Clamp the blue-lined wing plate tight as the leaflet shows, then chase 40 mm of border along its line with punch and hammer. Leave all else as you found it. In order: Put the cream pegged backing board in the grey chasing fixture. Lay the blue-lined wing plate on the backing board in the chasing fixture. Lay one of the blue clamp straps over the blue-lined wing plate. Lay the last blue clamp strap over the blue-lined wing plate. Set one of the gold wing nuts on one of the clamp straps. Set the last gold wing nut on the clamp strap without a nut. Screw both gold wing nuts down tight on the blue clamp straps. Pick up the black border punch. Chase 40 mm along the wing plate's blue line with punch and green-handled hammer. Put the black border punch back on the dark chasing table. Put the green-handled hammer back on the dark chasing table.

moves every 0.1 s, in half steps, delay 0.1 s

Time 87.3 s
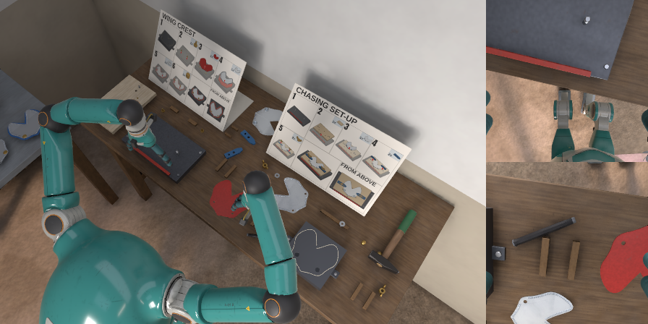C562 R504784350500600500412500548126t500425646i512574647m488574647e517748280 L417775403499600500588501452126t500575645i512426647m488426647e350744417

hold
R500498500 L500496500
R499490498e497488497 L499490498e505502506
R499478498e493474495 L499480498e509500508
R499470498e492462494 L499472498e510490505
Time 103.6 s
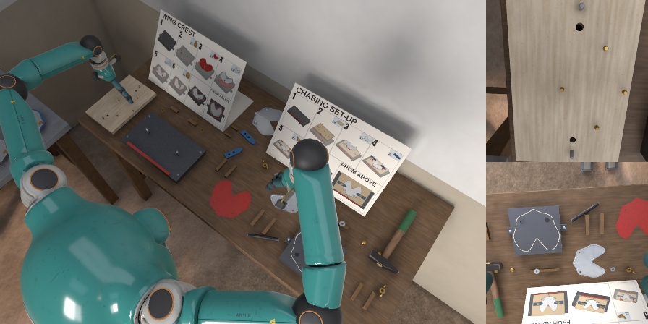C562 R527721337499600501423499563126t500425646i512574647m488574647e529693267 L370794481499600500577500436126t500597630i512404632m488404632e328716423

L500578478
L501564488
L501548496
L498538499
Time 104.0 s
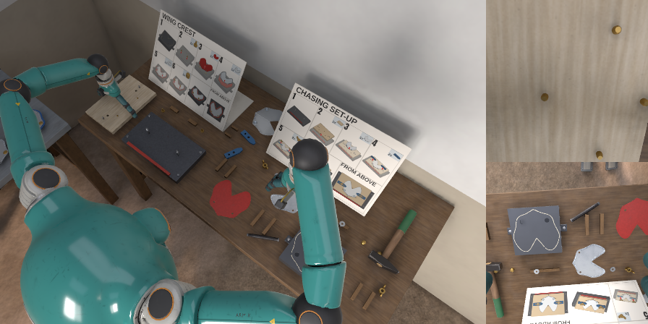C562 R527721337499600501423499563126t500425646i512574647m488574647e529693267 L370809478500600500577500437126t500597630i512404632m488404632e328721423

L498532499
L500518500
L501506498
hold
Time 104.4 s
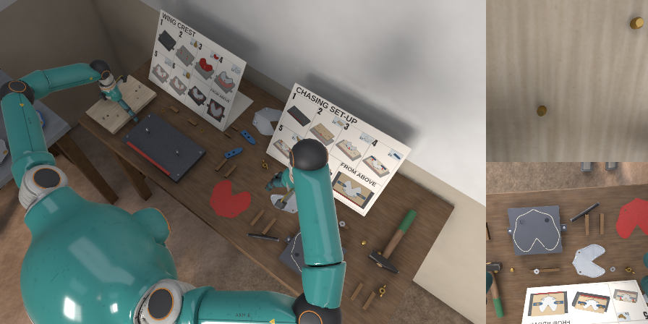C562 R526721337500600501423499563126t500425646i512574647m488574647e529693267 L370815477499600500578501437126t500597630i512403632m488403632e329724424

hold
Lt500497503
Lt500489509
Lt500489509
Lt500488509
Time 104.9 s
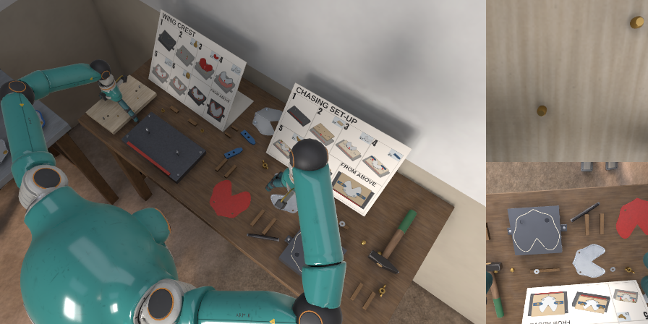C562 R527721337499600501423499563126t500425646i512574647m488574647e529693267 L370815477499600500578501437126t500592635i512403632m488403632e329724424

Lt500487508
Lt500496502i500505503m500505503
hold
Lt500499500i500506504m500506504
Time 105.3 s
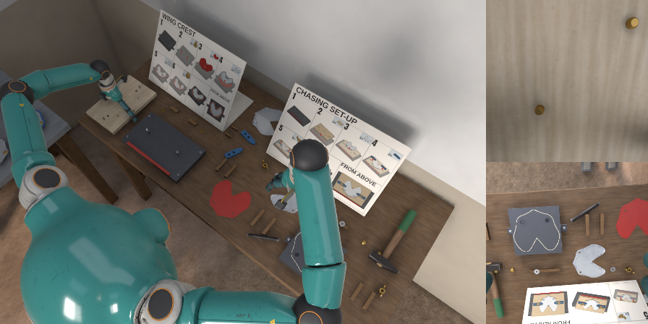C562 R527721337499600501423499563126t500425646i512574647m488574647e529693267 L370814477500600500577500437126t500586639i512403632m488404632e329723424

L500502500t500498501i500504503m500504503
L500494500
L500484500
L500468500t500497502
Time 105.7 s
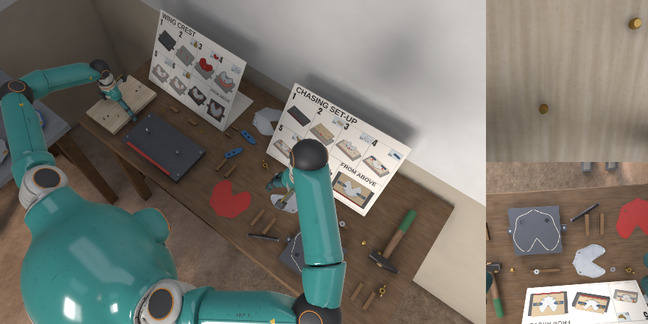C562 R527721337499600501423499563126t500425646i512574647m488574647e529693267 L370813477500600500578500437126t500586639i512406634m488406634e329723424

L500452500t500496502i500502501m500502501
L500432500t500495502i500502501m500502501
L500418500t500495503i500503502m500503502
L500436500i500505503m500505503
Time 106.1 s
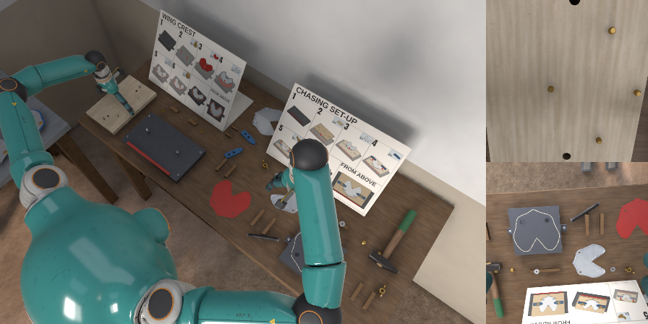C562 R527721337500600501423499563126t500425646i512574647m488574647e529693267 L370801477500600501578501437126t500581641i512409636m488409636e326719422

L500474500t500496503i500513508m500513508
Lt500500501i500513509m500513509
Lt500500501i500511507m500511507
Lt500499501i500505503m500504503
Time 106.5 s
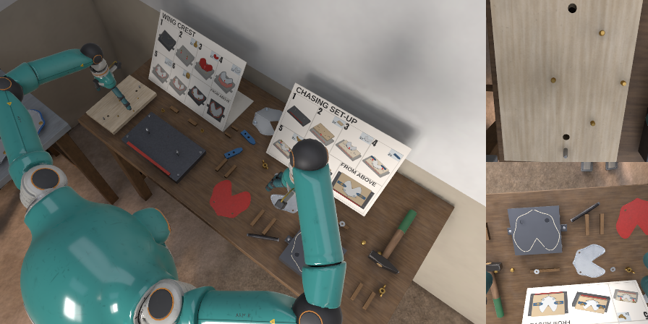C562 R527721337499600501423499563126t500425646i512574647m488574647e529693267 L370795477500600500578500437126t500579644i512420643m488420643e325716421

L500500500t500495502i500506502m500506502
Lt500488504i500510503m500510503
Lt500497500i500502500m500502500
L500500500t500514492i500486493m500486493
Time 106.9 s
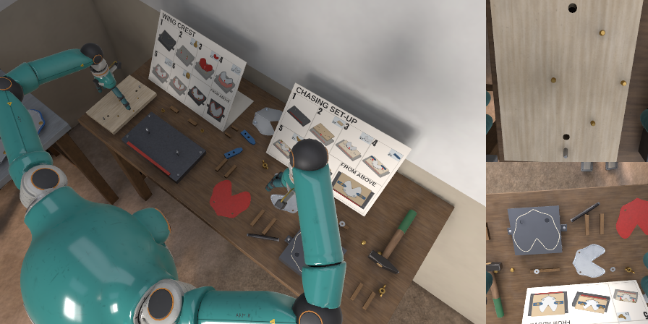C562 R527721337500600501423499563126t500425646i512574647m488574647e529693267 L370795477500600500578500437126t500572646i512428647m488428647e325716421

Lt500526484i500475486m500476486
Li500478487m500478487
Lt500513490m500487491
hold
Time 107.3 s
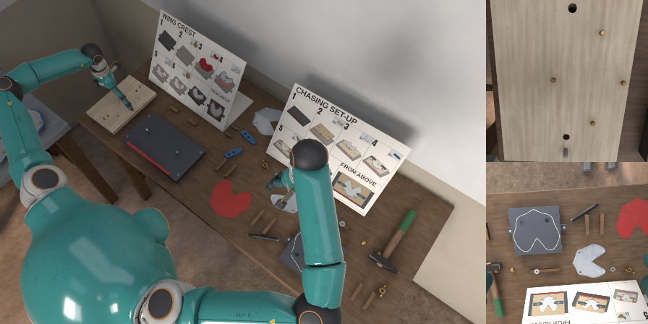C562 R527721337500600501423499563126t500425646i512574647m488574647e529693267 L370795477500600500578500437126t500594633i512407635m488407635e325716421

hold
L500504503
L506528516
L509554528500498500500
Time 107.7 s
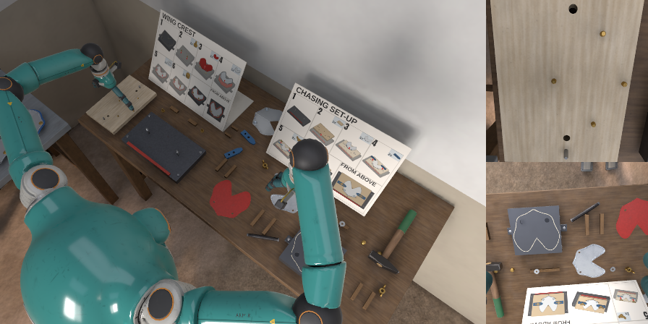C562 R527721337500600501423499563126t500425646i512574647m488574647e529693267 L370796478500600500578500437126t500597630i512404633m488404632e325716421

L508556523
L503542509
L500534500
L500530497
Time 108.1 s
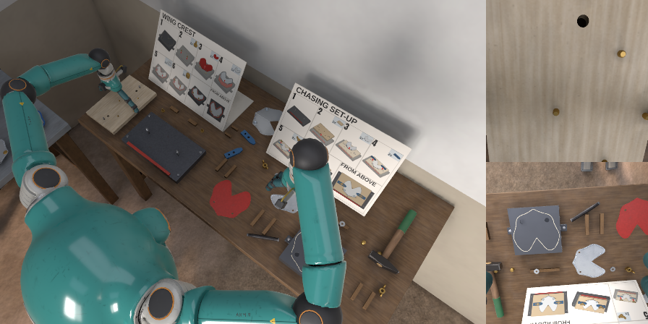C562 R527721337500600501423499563126t500425646i512574647m488574647e529693267 L371807482500600500578500438126t500597630i512404633m488404632e330722425

L500518500
hold
L500500500
Lt500497503i500504502m500505502
Lt500489509i500512508m500512508
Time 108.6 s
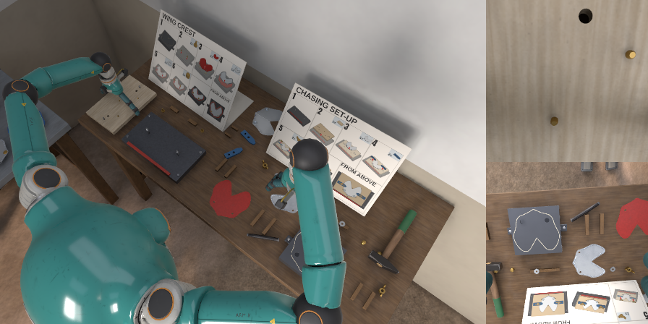C562 R527721337500600501423499563126t500425646i512574647m488574647e529693267 L371810482500600500578500437126t500597630i512404633m488404632e331724425

Lt500489509i500512508m500512508
Lt500488509i500511507m500512508
Lt500487508i500512508m500512508
Lt500494503i500504502m500503501
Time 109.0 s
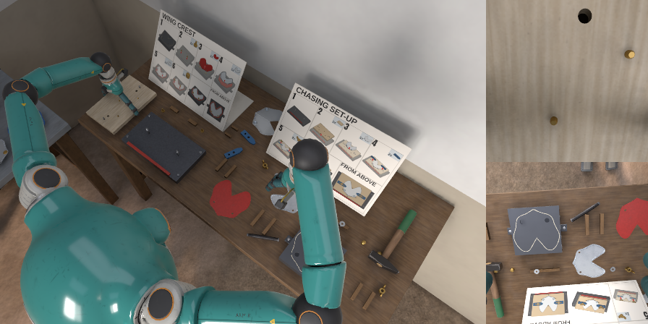C562 R527721337499600501423499563126t500425646i512574647m488574647e529693267 L371810482500600500578500437126t500588638i512415640m488415640e331724425

Lt500482507i500513505m500512504
Lt500469510i500523507m500523507
Lt500465511i500526508m500525508
Lt500464511i500527509m500526509
L500500500
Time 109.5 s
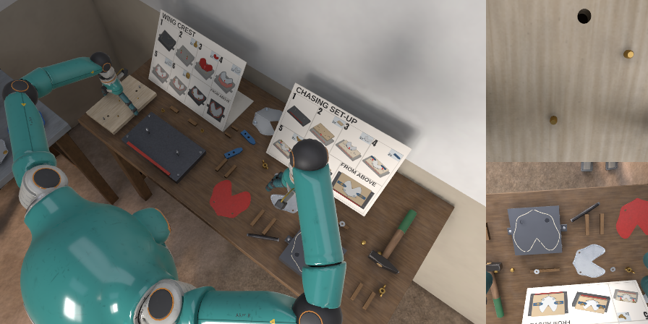C562 R527721337499600501423499563126t500425646i512574647m488574647e529693267 L372810482500600500578500437126t500585639i512417641m488417640e331724425

L499494502
L499482502
L500464500
L503448500
L502430501
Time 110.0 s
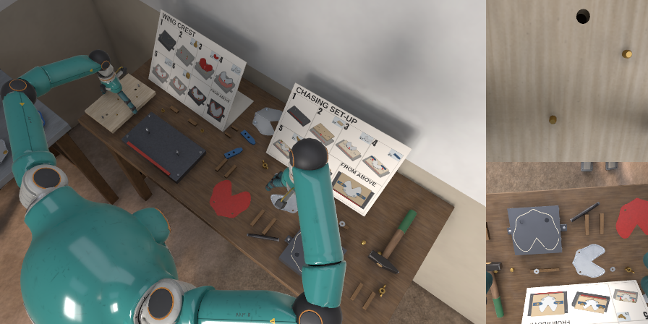C562 R527721337500600501423499563126t500425646i512574647m488574647e529693267 L371806482500600500578500438126t500585640i512416641m488416640e330722425

L500416500
L500422500
L500440500t500466510i500528509m500528509
L500468500
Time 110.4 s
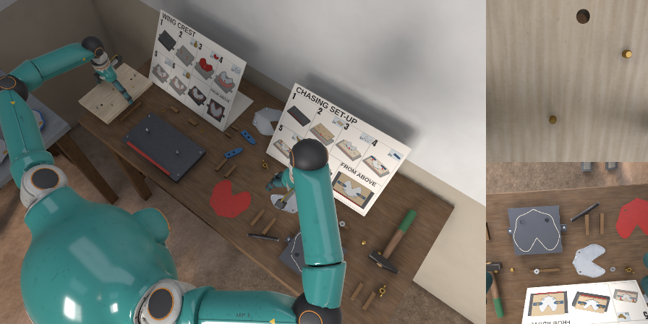C562 R527721337500600501423499563126t500425646i512574647m488574647e529693267 L371790482500600501578501438126t500585640i512416641m488416640e328716423

L500488500
hold
hold
L529500472498526499500
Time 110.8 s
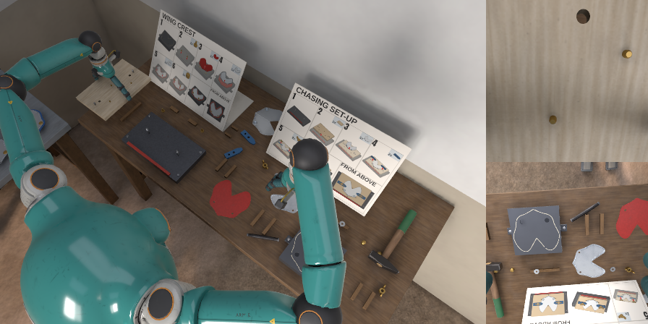C562 R527721337499600501423499563126t500425646i512574647m488574647e529693267 L371786482500600500578500438126t500585640i512416641m488416640e327715422

L557502442498552499500
L567502432500560500500e501490498
L566500434500560500500
L566500434500562500500
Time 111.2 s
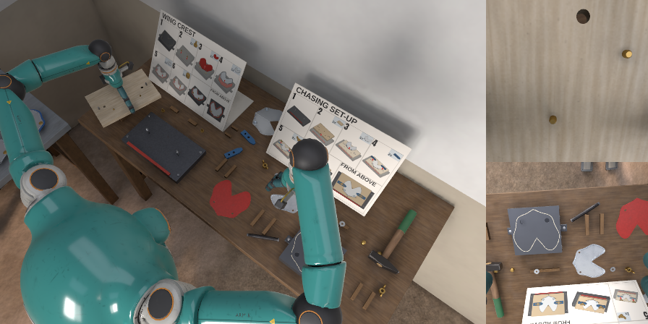C562 R527721337500600501423499563126t500425646i512574647m488574647e529693267 L383787470500600500550500414126t500585640i512416641m488416640e327714422

L564504433498560499500t500467510i500529509
L566502434498560499500
L566502434498560499500
L566502434498560499500
